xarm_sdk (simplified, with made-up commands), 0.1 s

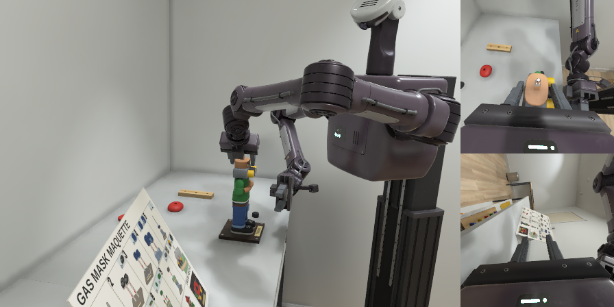R 296 -78 149, 58 81 0, 1 0 100, 36. L 369 -206 245, -34 -61 -72, -87 49 0, 55. Base. Camera 764 896 536, -30 -93 -22, -95 30 3
right.set_servo_cartesian([295.8, -77.7, 148.9, 90.2, -0.2, 144.3])
right.set_gripper_position(281)
left.set_servo_cartesian([368.6, -206.0, 244.8, -179.7, -44.0, -119.6])
left.set_gripper_position(425)
base.move(0.0, 0.0, 0.0)

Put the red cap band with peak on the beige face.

right.set_servo_cartesian([295.8, -77.6, 148.8, 90.3, -0.1, 144.4])
left.set_servo_cartesian([372.4, -197.8, 253.0, -179.6, -43.9, -119.7])
